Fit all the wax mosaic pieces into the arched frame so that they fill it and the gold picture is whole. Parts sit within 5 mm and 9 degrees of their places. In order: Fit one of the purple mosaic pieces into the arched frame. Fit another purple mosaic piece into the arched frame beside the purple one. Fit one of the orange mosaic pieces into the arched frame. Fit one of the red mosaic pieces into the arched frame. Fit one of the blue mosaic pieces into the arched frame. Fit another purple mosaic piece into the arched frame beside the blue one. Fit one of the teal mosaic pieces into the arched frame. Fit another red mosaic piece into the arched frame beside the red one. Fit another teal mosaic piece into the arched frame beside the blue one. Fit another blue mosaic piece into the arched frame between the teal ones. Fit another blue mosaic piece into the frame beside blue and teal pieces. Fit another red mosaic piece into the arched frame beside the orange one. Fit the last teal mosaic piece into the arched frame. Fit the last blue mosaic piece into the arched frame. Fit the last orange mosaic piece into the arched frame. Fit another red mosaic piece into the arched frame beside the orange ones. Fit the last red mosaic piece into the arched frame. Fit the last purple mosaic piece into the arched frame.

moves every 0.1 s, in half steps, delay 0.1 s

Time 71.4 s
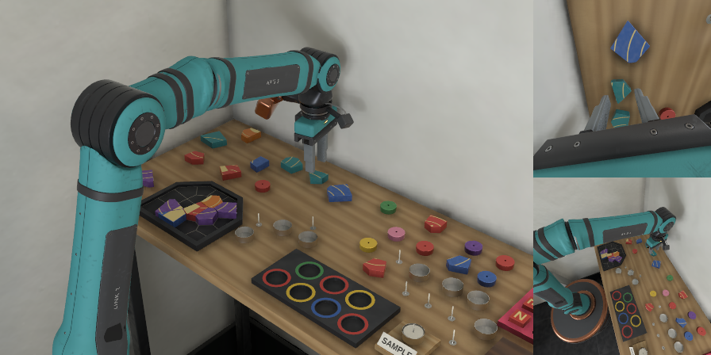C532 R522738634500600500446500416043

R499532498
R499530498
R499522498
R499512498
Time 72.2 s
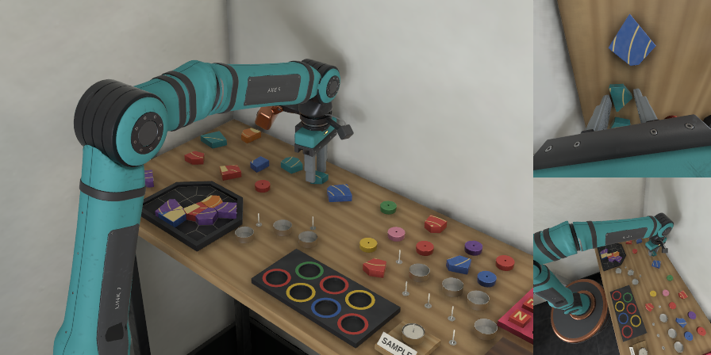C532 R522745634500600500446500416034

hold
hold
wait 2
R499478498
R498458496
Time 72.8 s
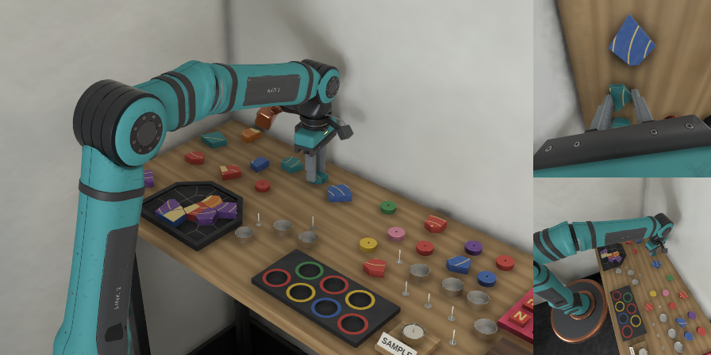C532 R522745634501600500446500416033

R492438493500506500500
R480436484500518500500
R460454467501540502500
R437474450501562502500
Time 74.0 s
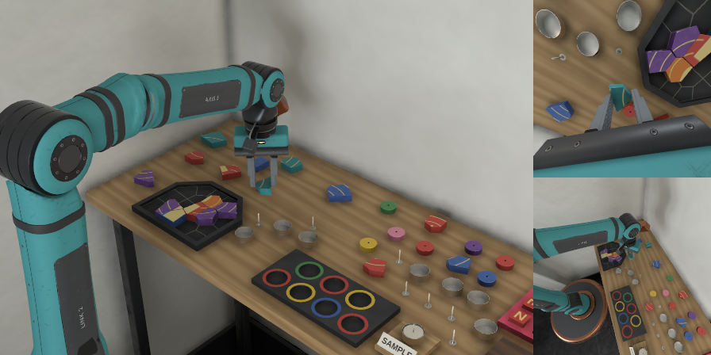C532 R490734609501600500401501510033

R404498423501596502500
R412500429500588500500
R432510446500566500500
R455520463498544501500
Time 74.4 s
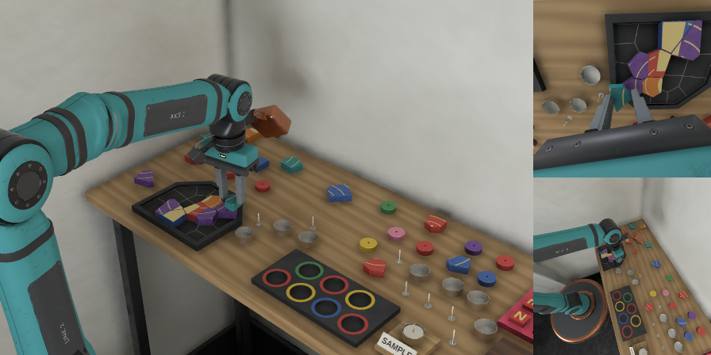C532 R474734597500600501420500560033

R476520481498522501500
hold
hold
hold
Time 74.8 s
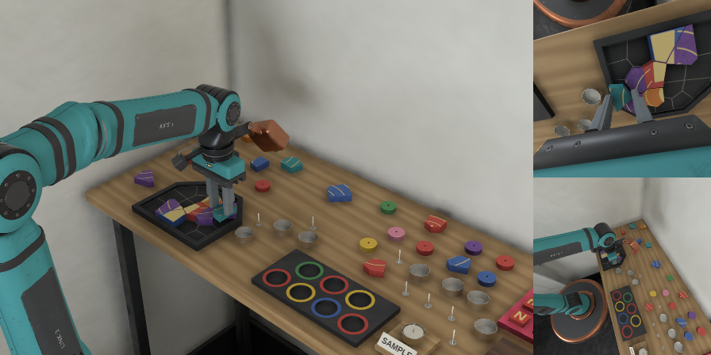C532 R470737593500600500430500571033

R500508500
R500516500500502500500
R498518501
R496510502
R496504502
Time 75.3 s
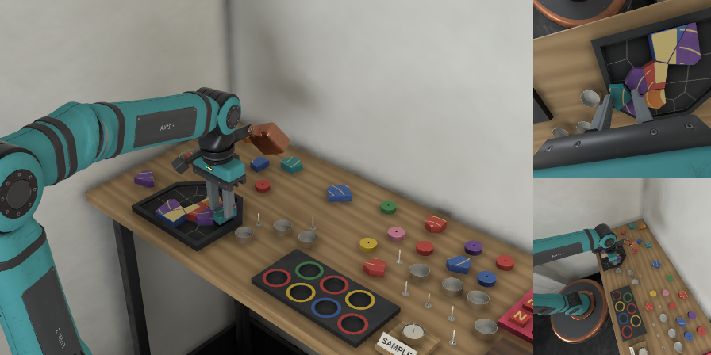C532 R470739594500600500430500571033

R496502502
R497506499
R497508499
R499506498
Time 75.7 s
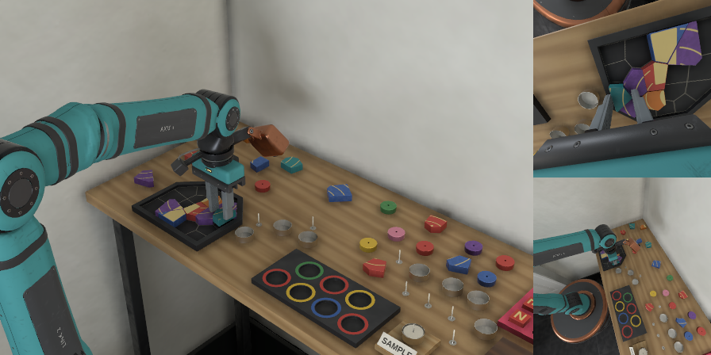C532 R470741594500600500430500572033

R499502498502500499510
R499500498502500499505
R499498498
hold
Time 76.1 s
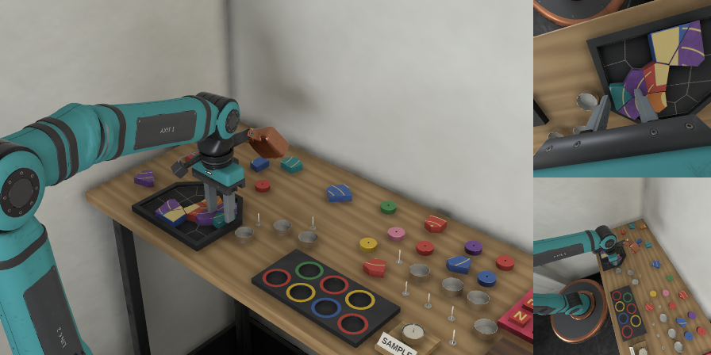C532 R469742594500600500430500572038

hold
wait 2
R499480498
R500466500500498500516
R500464509500494500500
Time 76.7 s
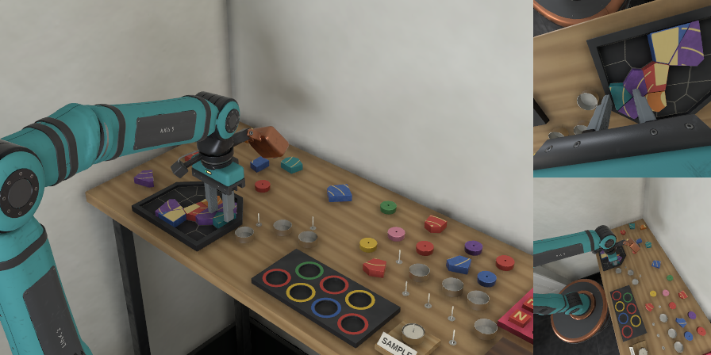C532 R469741594500600500430500572042

R502478524500486500500
R504494554500468500500
R507498585500450500500
R508500612500432500500
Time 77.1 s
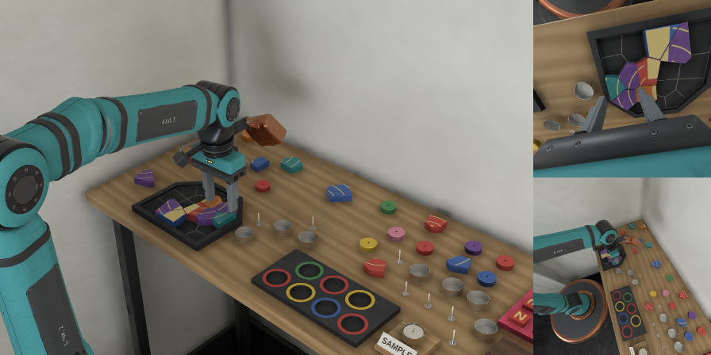C532 R470737599500600500423500564054

R510500627500424500500
R511500633500420500500
R512498635500420500500
R510498629500424500500
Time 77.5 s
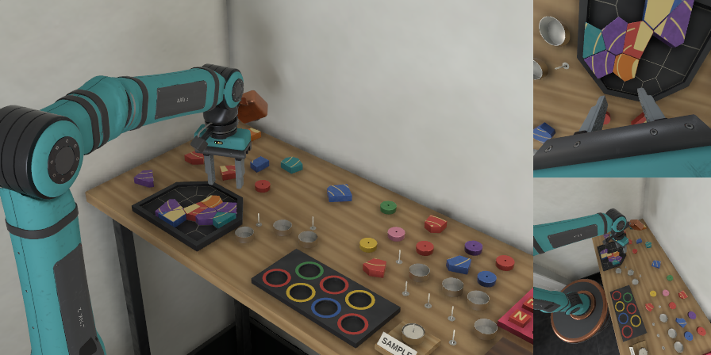C532 R472737620500600500403500525054

R509498618501430502500
R506500587503448501500
R505500559503464501500
R502500529
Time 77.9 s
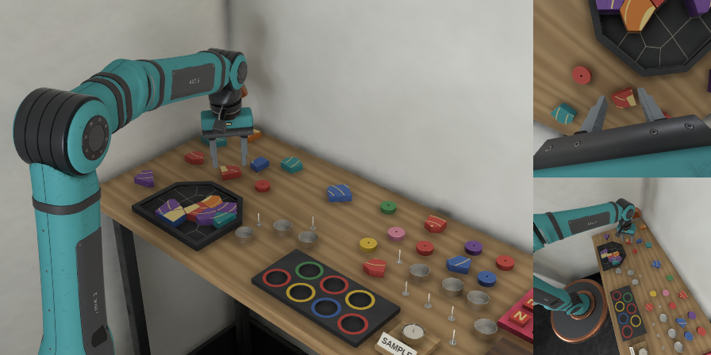C532 R473738639500600500401500488054

hold
hold
R501498497500500500500
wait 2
R500516496500496500500
R500534496500494500500
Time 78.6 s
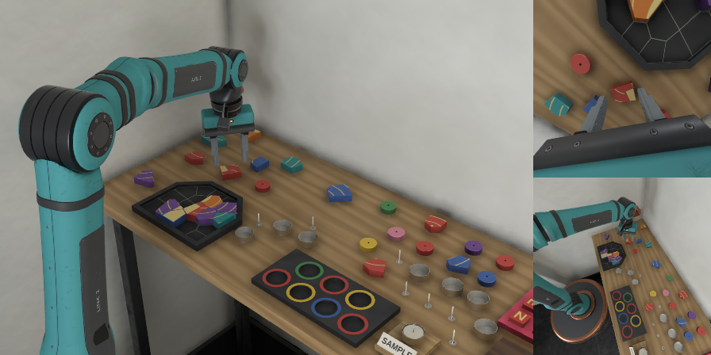C532 R473738641500600500402500482054

R500540496
R501532497
hold
hold
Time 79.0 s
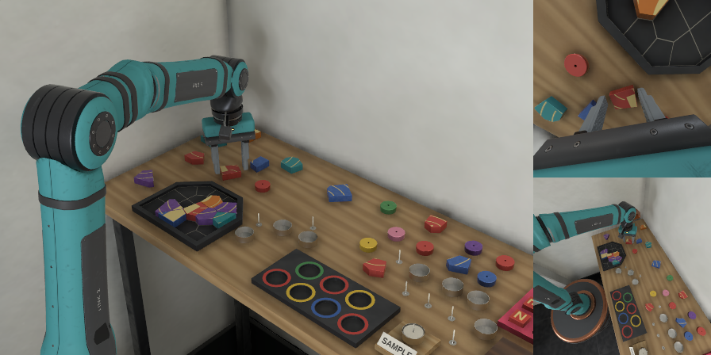C532 R473744641500600500402500480054

hold
R501498497500500500480
hold
hold
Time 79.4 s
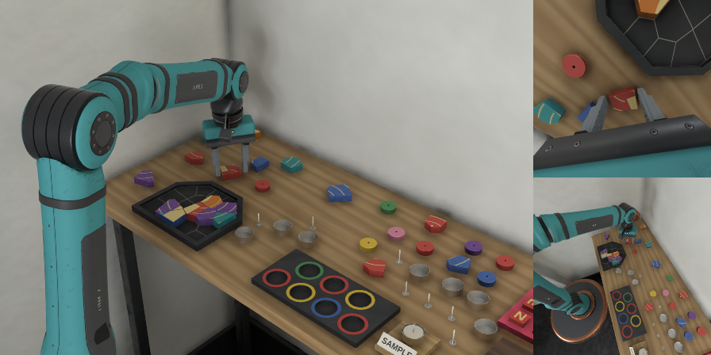C532 R474745641500600500402500480044

hold
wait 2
R499478498
R498458496
R497438495502492499500
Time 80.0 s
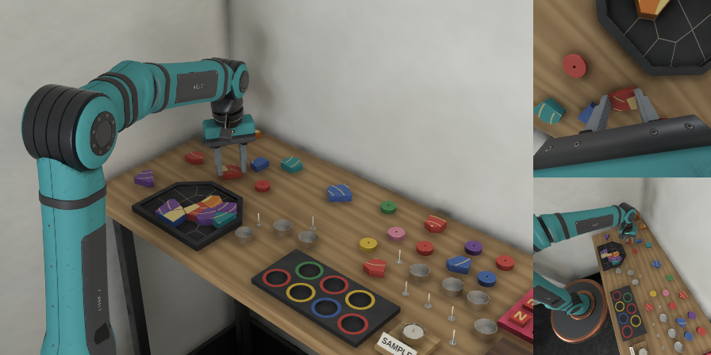C532 R474744641500600500402500480044

R493436488502482499500
R486454478500462500500
R477474467500442500500
R470490457498424501500
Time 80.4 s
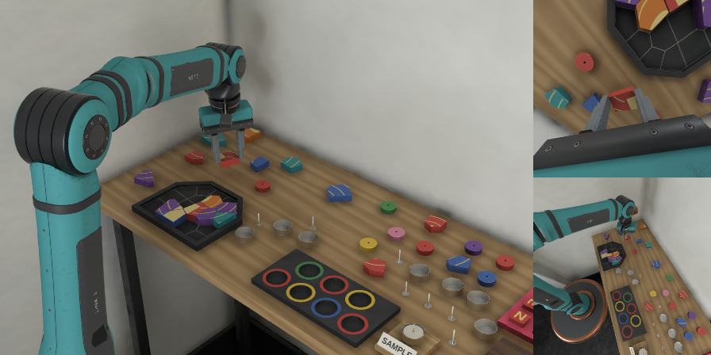C532 R472734639501600500405501467044

R465496453500412500500
R463498449500408500500
R463498449500406500500
R463498449498406501500
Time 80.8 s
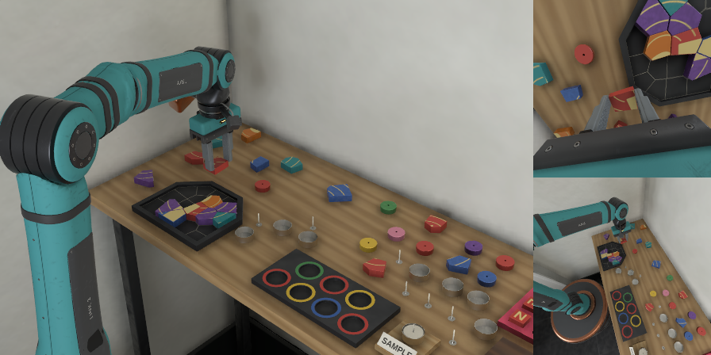C532 R467734632501600500433501426043

R463498449498406501500
R463500449498406501500
R463500449498404501500
R463506449498404501500
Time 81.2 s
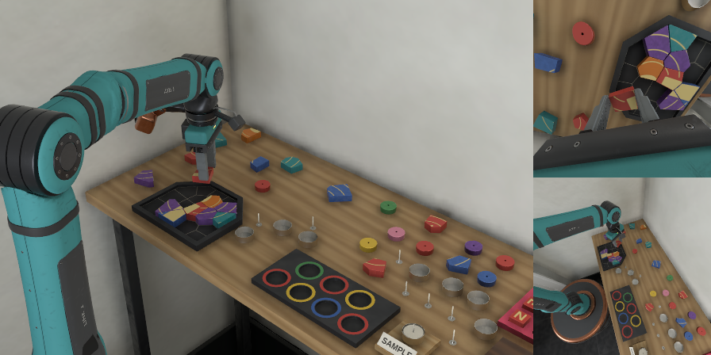C532 R461734624501600500481500402044

R463512449498406501500
R465512453500412500500
R469506455500420500500
R475504466500438500500
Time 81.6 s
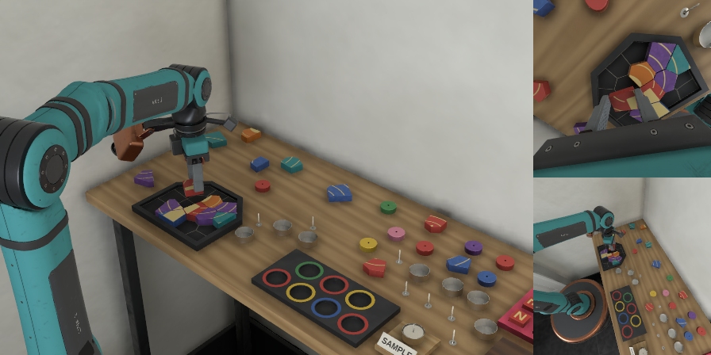C532 R455736616500600500534500406043

R483506477498458501500
R492506489498478501500
hold
hold
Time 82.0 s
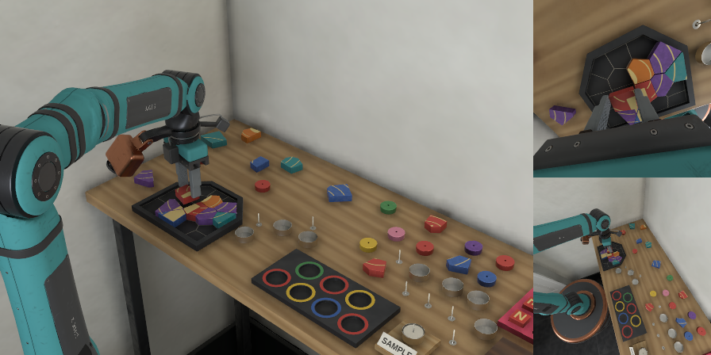C532 R452737612500600500556500417044

hold
R498506496
R498514496
R497516495
R499510494
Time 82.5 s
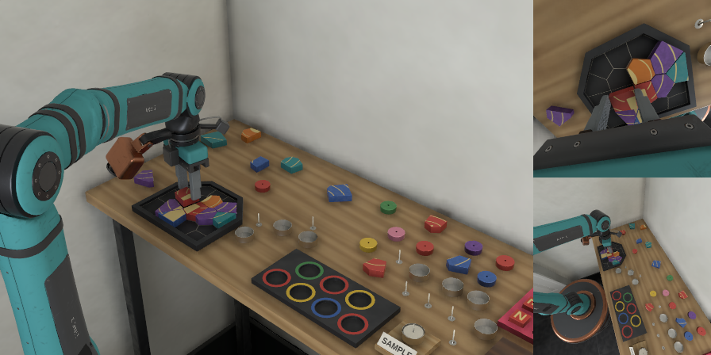C532 R452739612500600500556500417044

hold
R500500496
R498504496
R499508498
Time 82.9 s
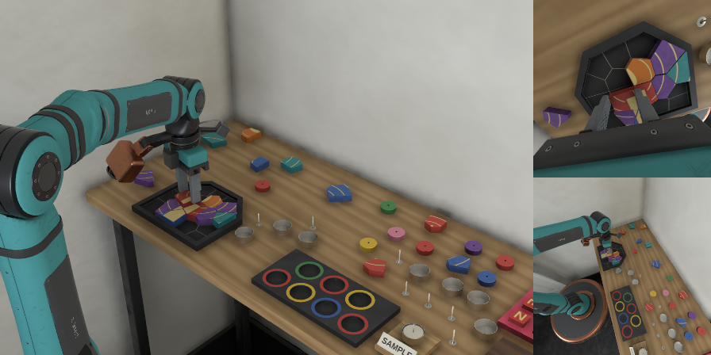C532 R452740611500600500556500417044

hold
R499504498502500499510
R499500498502500499506
hold
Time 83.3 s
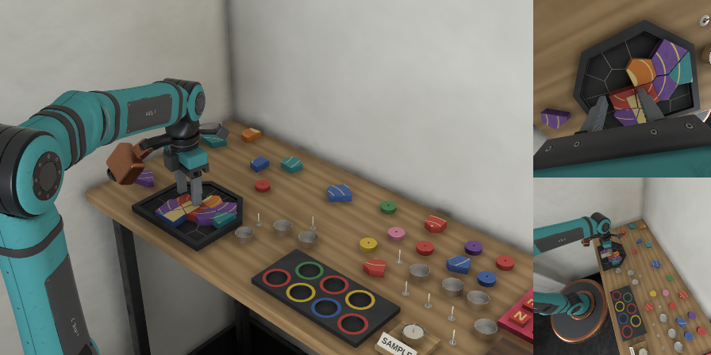C532 R452742611500600500556500417054

hold
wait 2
R499480498
R502466499500500500507
R509464504502500499500
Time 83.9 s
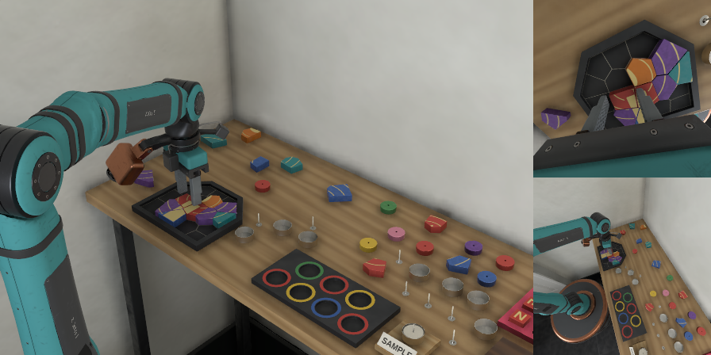C532 R452740611500600500556500417050

R525478513503502496500
R555490534506502490500
R584496555510502485500
R610498572513502482500
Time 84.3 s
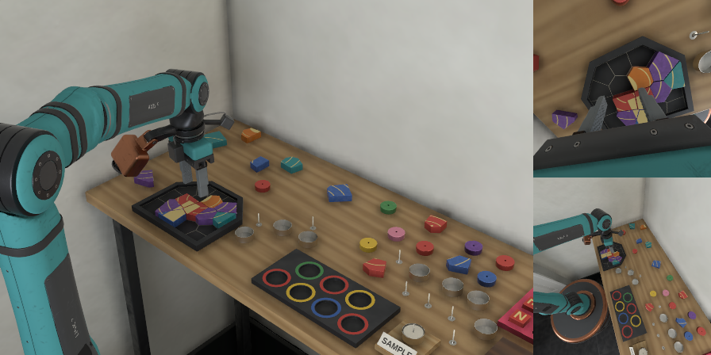C532 R457737615503600502555500417057

R624496583513504482500
R633498587512504480500
R635496590511504483500
R637496589509504484500
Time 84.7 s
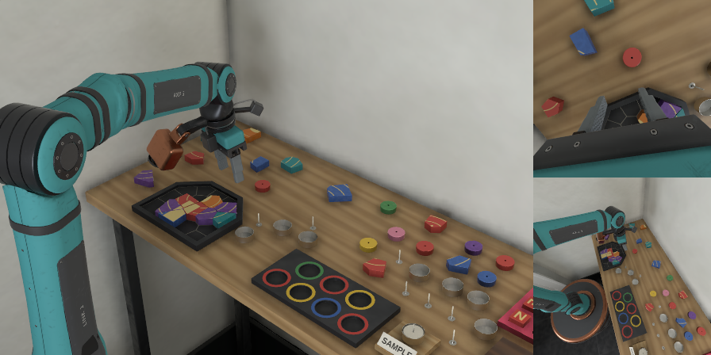C532 R477737628513599509554500416057

R634496589508504489500
R630496584506504490500
R618498575
R590500558
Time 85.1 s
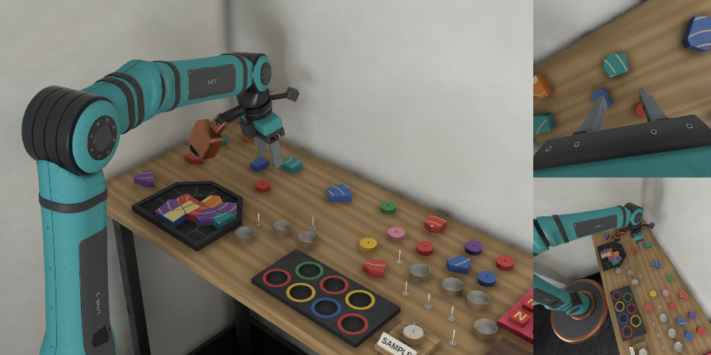C532 R499737643519597512552500415057

R561504537
R531504520
hold
hold
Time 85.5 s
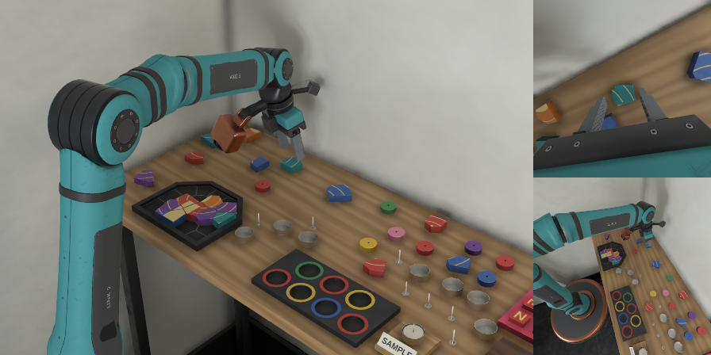C532 R509738650520597512552500414057

hold
R499516498500502500500
R499532498500504500500
R499540498
R499530498
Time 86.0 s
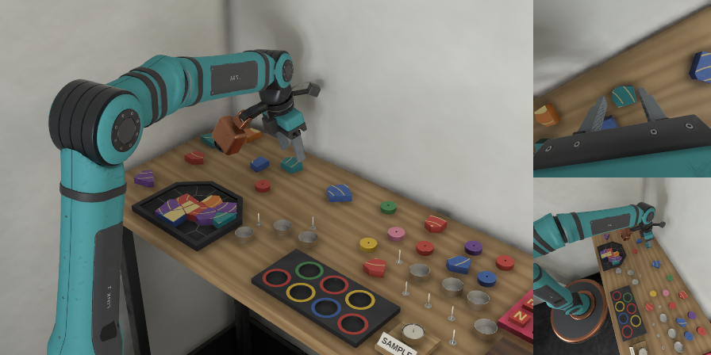C532 R509740650521597512551500414057

R499516498
hold
hold
hold
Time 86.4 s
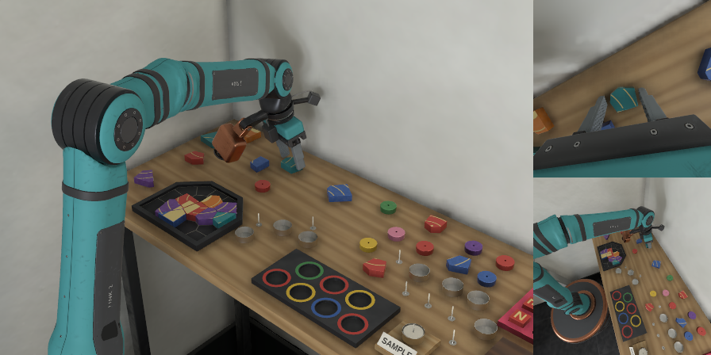C532 R509744650521597512550500413057

R501496497500500500478
hold
hold
hold
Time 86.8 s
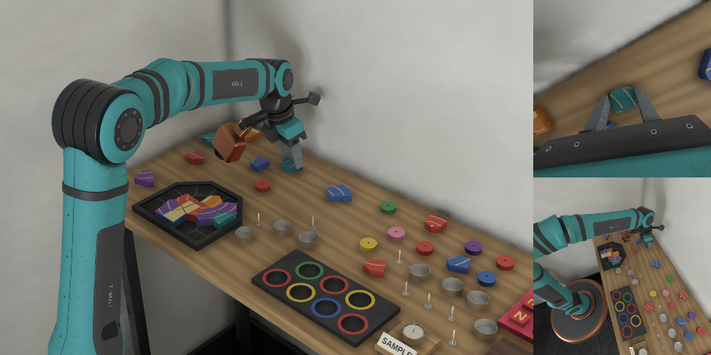C532 R510744650521597512550500413045

R499498498
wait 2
R499476498
R498456496
R492436489502506499500
R479432475502514499500
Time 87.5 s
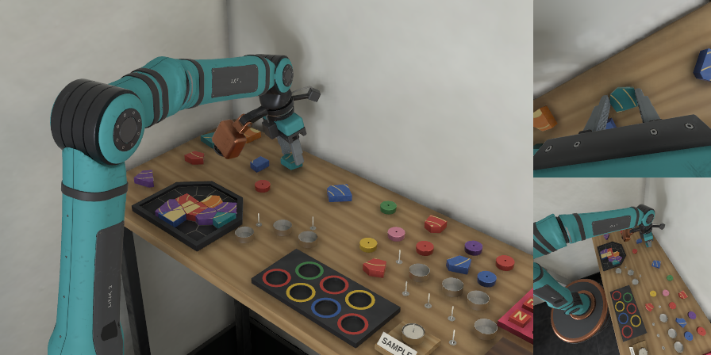C532 R509740650521597512550500413045

R455450450500530500500
R430470424500546500500
R407490400500560500500
R396496388500568500500
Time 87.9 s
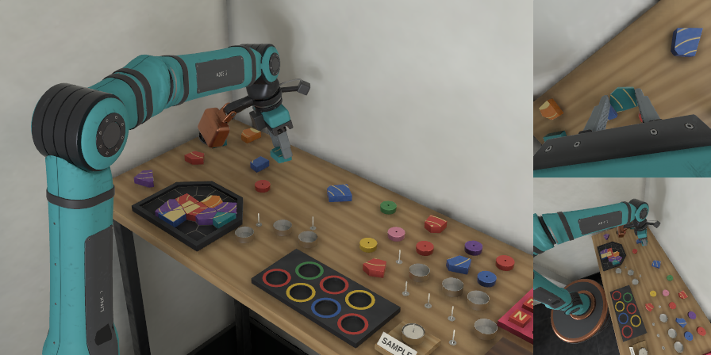C532 R502733642523597508534500406045

R390498380500572500500
R389498378499574503500
R386498378499574503500
R386498378499574503500
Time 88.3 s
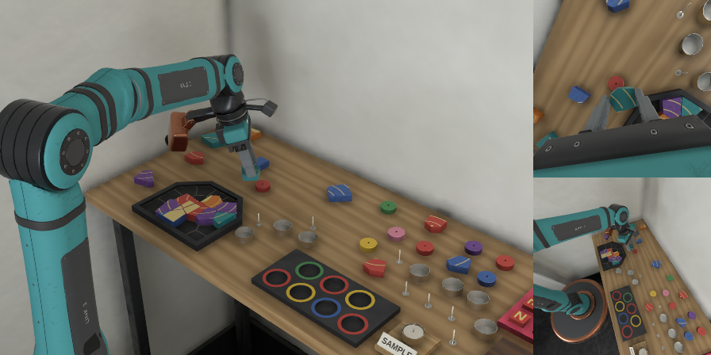C532 R484733622525597499493500400045

R386500378500574500500
R389504378500574500500
R394508384501572502500
R403514396499564503500
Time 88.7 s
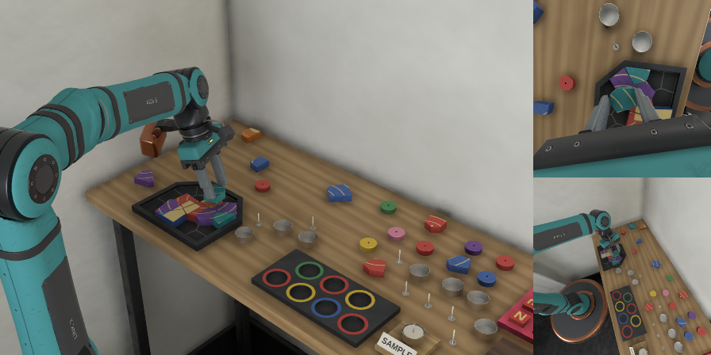C532 R465734602522597489452501412045

R426516422499550503500
R449518448499534503500
R474512473
hold
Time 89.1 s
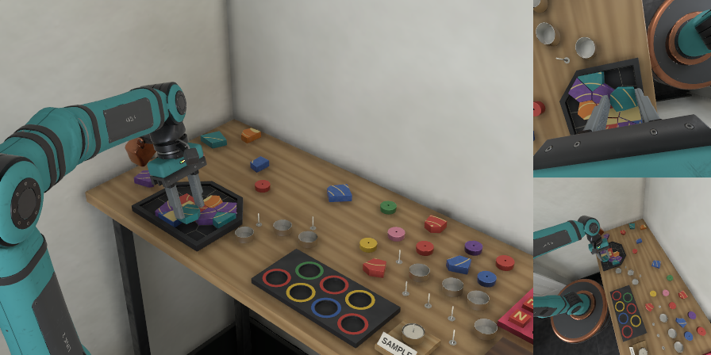C532 R454736590517597483430500429045

hold
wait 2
R499506498
R499514498
R498516501
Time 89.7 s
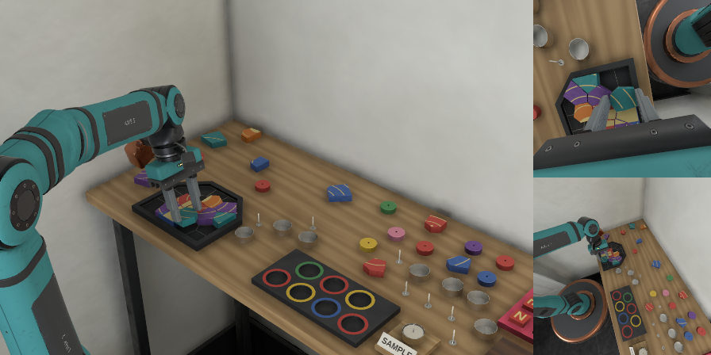C532 R453737589517597483429500430045

R500510504
R498504505
R499502503
R498504501
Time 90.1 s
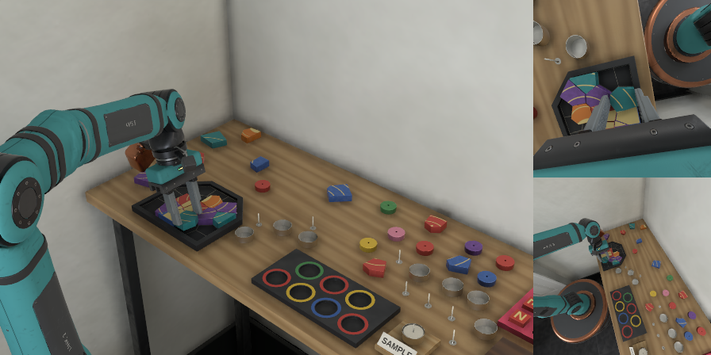C532 R453740590517597483429500430045

R499506498
hold
R499504498500500500510
R499500498500500500506
